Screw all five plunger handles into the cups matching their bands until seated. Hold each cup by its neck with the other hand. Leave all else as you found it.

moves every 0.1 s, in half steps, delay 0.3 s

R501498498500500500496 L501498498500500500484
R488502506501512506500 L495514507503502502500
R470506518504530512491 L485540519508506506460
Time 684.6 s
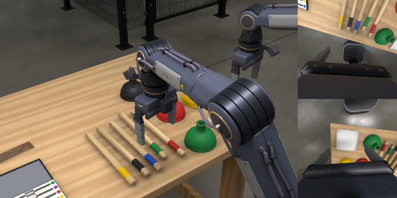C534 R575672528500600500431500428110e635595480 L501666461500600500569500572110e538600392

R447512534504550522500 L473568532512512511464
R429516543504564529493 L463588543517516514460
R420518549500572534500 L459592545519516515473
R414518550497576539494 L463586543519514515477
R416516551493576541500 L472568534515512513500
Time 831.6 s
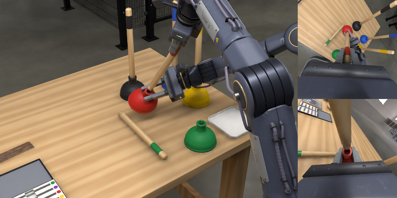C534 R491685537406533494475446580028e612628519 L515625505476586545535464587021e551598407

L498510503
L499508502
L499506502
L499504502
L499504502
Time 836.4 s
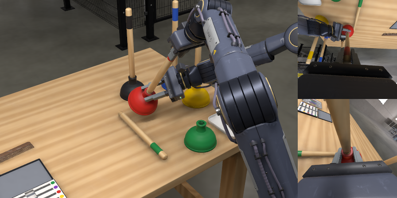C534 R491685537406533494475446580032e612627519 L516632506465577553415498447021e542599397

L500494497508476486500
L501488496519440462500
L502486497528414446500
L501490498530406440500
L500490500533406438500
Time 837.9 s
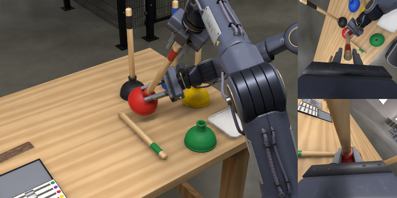C534 R491685537406533494475446580032e612628519 L515629507468583546581549467032e548598404

L500500497538404446500
L502500497538404446500
L502498497536404445500
L501498498536404445500
L501498498538404446500
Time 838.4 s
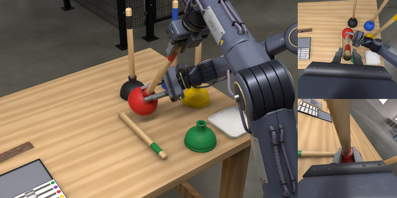C534 R491685537406533494475446580032e611628519 L515629507468583546583501556032e551597404

L501498498538402446500
L502498497538402446500
L501500498538404446500
L500500497538404446500
L501498498538402446500
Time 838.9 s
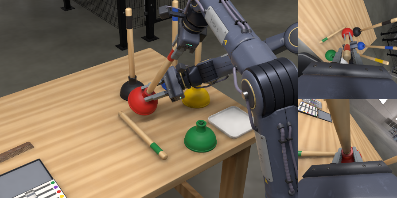C534 R491685537406533494475446580032e611628519 L515629507468583546492449586032e556596405

L502498497538402446468
L502498497529426459500
L500498497514464480500
L501498498503492495500
hold
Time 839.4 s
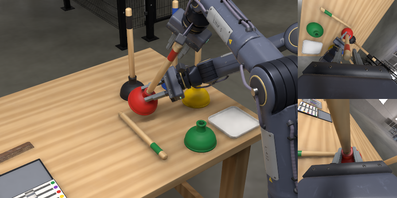C534 R491685537406533494475446580032e611628519 L515629507468583546419451532032e559596406

hold
hold
L501498498490526515500
L501500498475566536500
L500500497465594554500
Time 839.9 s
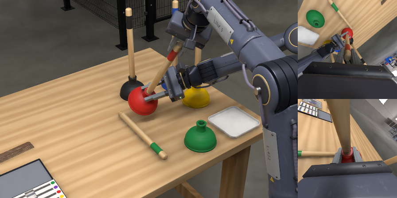C534 R491685537406533493475446580032e612628519 L515629507468583546411457516021e560596407

L500500497463602557500
L500498497460602557500
L501498498460602557500
L501500498460604557500
L500500497461600556500
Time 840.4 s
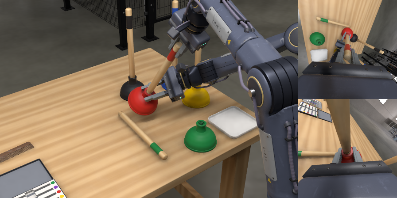C534 R491685537406533494475446580032e611628519 L515629507468583547453444568021e557596406

L500500497460604560500
L501500498460602560500
L501500498459602559500
L501500498460602557500
R501498498503502500500 L500500497460602557500
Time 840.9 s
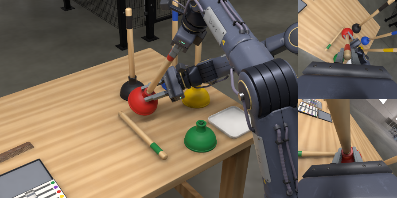C534 R491685537406533493475446581032e611628519 L515629507468583547561480576021e552597404

L501500496459604559500
L500500497460600557500
L501498498460602560500
L501498498462600559500
L501498498462600559500
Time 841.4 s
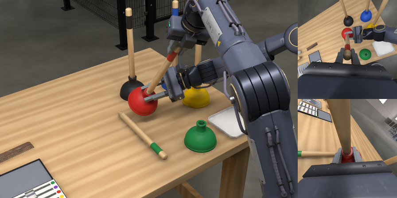C534 R491685536406533494476446580032e612628519 L515629507469583547592538494021e548598404

L501500498462602559500
L500500497460602557500
L500500497460602557500
L501500498460604560500
L501500498460604560500
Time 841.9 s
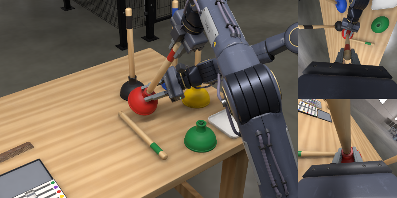C534 R491685537406533494476446580032e612628519 L515629507468583547531555423021e545599404

L501498498462602559500
L501500498460600557500
L501500498460600557500
L500500497469578544500
L500498497484538523500
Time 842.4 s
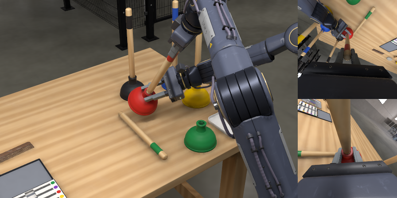C534 R491685537406533494476446580032e612628519 L515630507468583547426510433021e541601404

L501498496495510507500
hold
hold
L501498498
hold
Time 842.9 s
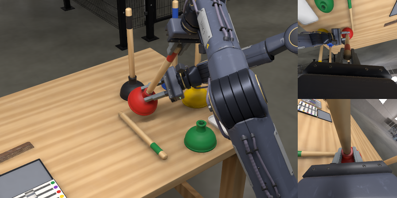C534 R491685536406534494476446580032e612628519 L515630507469583547406480472021e539601404

R503498500
hold
hold
L500498497500498500511
hold
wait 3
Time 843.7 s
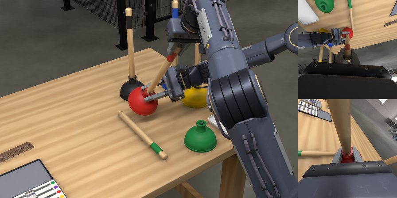C534 R491685537406534494476446580032e612627519 L515630507469583547406480472021e539601404

hold
hold
L502500497509476487500
L502500497523440467500
L502498497533412452500
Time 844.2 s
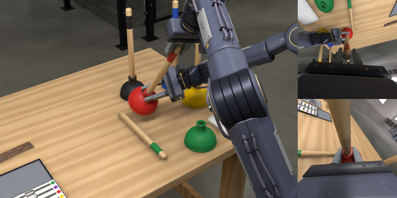C534 R491685537406534495476445580032e612628519 L515630507468583546406480472032e539601404

L501498498537404447500
L503498500538404446500
L501498498539402444500
L501498498537404447500
L500498497537404447500
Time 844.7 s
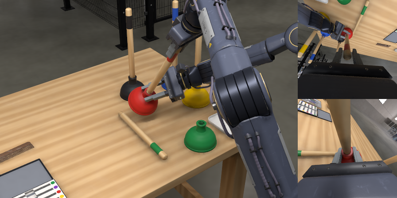C534 R491685537406534494476445580032e612628519 L515630507468583546433515427032e541600404

L501500498538402446500
L502498497538404446500
L502498497538406446500
L501498498536404445500
L501500498536402445500
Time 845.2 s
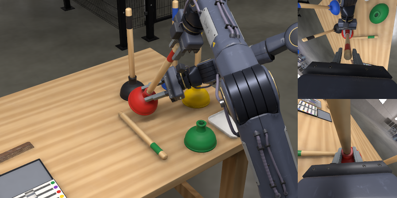C534 R491685537406534494476445580032e612628519 L515630507468583546535556425032e545599404

L501500498537404447500
L502498497538404446500
L501498498538404446500
L501498498537404447500
L501500498535404446500
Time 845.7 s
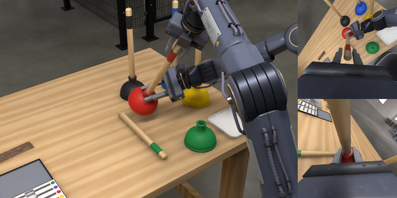C534 R491685537406534494476445580032e612628519 L515630507468583546594535503032e549598404

L502498497538404446500
L500498497538402446500
L501498496538404446500
L501500498538406446500
L501498498538404446500
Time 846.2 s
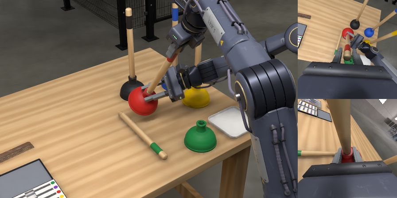C534 R491685537406534494476445580032e612628519 L515630507468583546559479578032e553597405

L501498498537406447500
L502498497537404447500
L502498497538402446500
L501498498538402446500
L501498498538404446468
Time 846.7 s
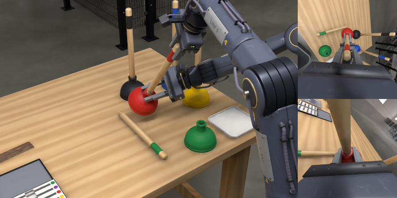C534 R491685537406534494476445580032e612628519 L515630507468583546467445576032e556596406

L501500498529426459500
L502500497514466480500
hold
hold
hold
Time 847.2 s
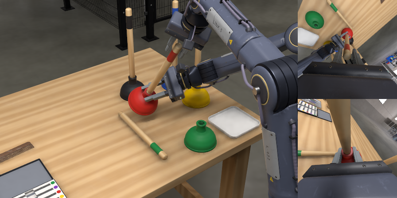C534 R491685537406534494476445580032e612628519 L515630507468583546410458514032e560596407

hold
L501498498490526515500
L501498498475566536500
L500498497465594554500
R501496498 L500498497463600557500
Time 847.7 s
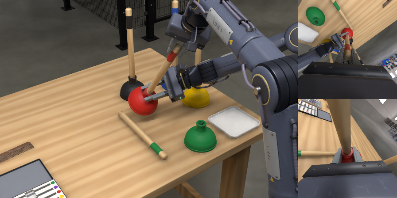C534 R491685537406534495476445580032e612628519 L515630507468583546409459511021e560596407

L500498497462602559500
L501500498460602557500
L501500498460602557500
L501500498460602557500
L500500497460602557500
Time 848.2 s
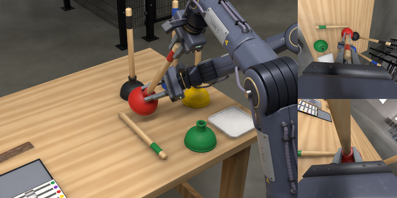C534 R491685537406534495476446580032e612627519 L515630507468583547475445580021e556596406

L500500497459604559500
L500500497459604559500
L501500498460602557500
L501500498459604559500
L501500498459604559500
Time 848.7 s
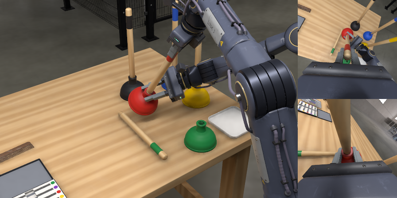C534 R491685537406534494476446580032e612627518 L515630507469583547571488570021e552597405

L500500497459602559500
L500500497460602560500
L500500497460604560500
L501500498460604560500
L501500498462600559500
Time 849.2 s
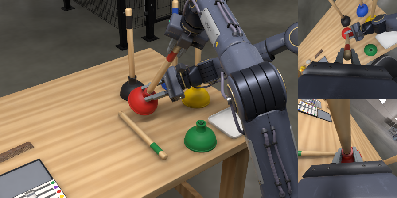C534 R491685537406534494476446580032e612627519 L515630507469583546588543482021e548598405

L501500498460604560500
L501500498460602557500
L501500498460600557500
L501500498460600557500
L500500497460602557500
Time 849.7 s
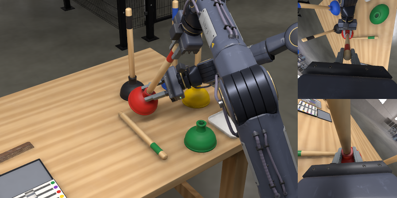C534 R491685537406534494476445580032e612627519 L515630507468583547506551414021e544599404

L500500497459604559500
L500500497459604559500
L501500498469578544500
L500500497485536521500
hold
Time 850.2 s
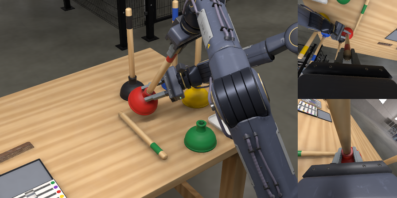C534 R491685537406534494476446580032e612627519 L515631508468583547413494451021e540601404

hold
L502498497499498502511
hold
hold
hold
hold
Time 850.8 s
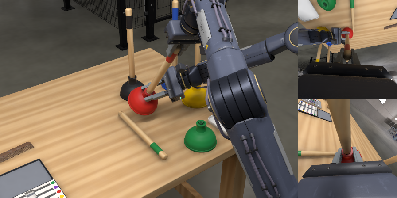C534 R491685537406534494476445580032e612627519 L515631508469583547407484466021e539601404

L501498498510474485500
L501500498525436464500
L501498498537408447500
L501498498540398443500
L501498498538396441500
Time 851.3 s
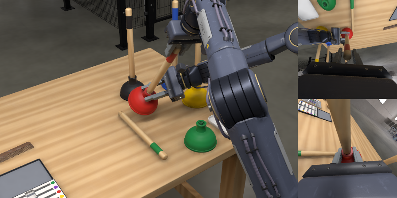C534 R491685537406534494476445580032e612627519 L514631508468583546412492454032e540601404

L502498497538396441500
L502498497540396443500
L501498496540396443500
L501500498540396443500
L501498498540398443500
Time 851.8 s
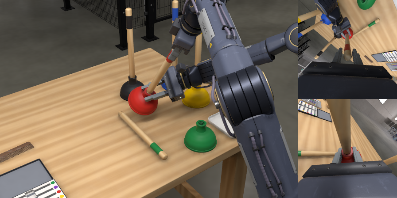C534 R491685537406534494476445580032e612627519 L515631508468583546478541411032e543600405

L501498498540398443500
L501498498540396443500
L503500500538398441500
L501500498538400441500
L502498497540398443500
